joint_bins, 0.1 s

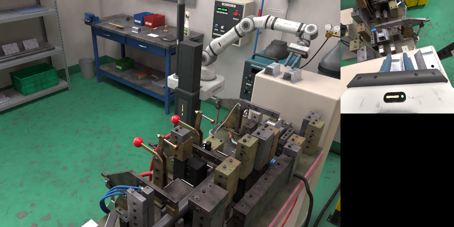R joints 88 40 52 -44 96 -80, -78 -632 1318, -70 11 -71, 16 99 -1, 32. Torso joints 602. Base. Camera -1712 -1157 1933, 66 56 -51, 65 -76 2

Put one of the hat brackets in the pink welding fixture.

126 132 122 128 133 130 167 128 128 128 128
